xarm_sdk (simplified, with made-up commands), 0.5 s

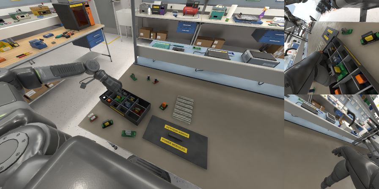R 380 -423 1174, 0 0 -100, 88 -48 0, 96, tips 15 -12 123, 21 106 124, 4 106 125, -13 107 122, -28 104 102. L 377 339 944, 26 -7 -96, 19 98 -2, 19, tips 16 -24 124, 15 -70 125, 7 -45 63, -10 -43 56, -22 -42 51. Base. Head 23 49. Camera 69 31 1422, 59 26 -76, 40 -92 -1
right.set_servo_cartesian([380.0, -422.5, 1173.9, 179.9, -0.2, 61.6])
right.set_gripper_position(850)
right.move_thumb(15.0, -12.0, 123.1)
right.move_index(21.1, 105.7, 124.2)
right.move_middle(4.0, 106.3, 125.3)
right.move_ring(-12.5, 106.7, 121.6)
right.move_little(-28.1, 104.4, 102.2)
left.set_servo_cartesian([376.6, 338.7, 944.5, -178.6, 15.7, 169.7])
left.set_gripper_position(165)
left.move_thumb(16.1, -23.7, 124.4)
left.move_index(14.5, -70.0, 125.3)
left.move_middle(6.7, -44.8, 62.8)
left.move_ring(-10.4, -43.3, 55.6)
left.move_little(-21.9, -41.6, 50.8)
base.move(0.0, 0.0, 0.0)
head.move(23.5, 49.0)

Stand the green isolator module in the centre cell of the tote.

right.set_servo_cartesian([380.2, -422.4, 1173.9, 179.9, -0.2, 61.6])
left.set_servo_cartesian([377.0, 338.0, 911.4, -178.6, 16.0, 169.8])
left.set_gripper_position(37)
left.move_thumb(16.0, -27.3, 123.5)
left.move_index(15.9, -66.3, 124.4)
left.move_middle(6.7, -44.8, 65.0)
left.move_ring(-10.4, -42.3, 57.6)
left.move_little(-21.0, -40.7, 53.0)
base.move(0.0, 0.1, 0.0)
head.move(23.4, 48.9)
